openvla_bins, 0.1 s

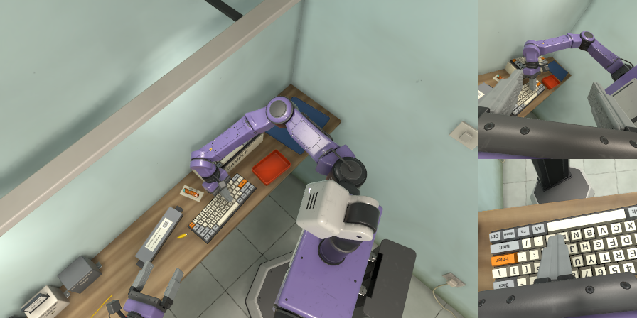R -40 151 1411, 45 69 57, -65 69 -32, 0. L -201 297 966, 34 -77 53, 86 4 -50, 94. Base. Camera 1376, -3 -45 -89

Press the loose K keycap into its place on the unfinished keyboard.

129 129 130 128 128 128 0 128 128 128 128 128 128 255 128 128 128
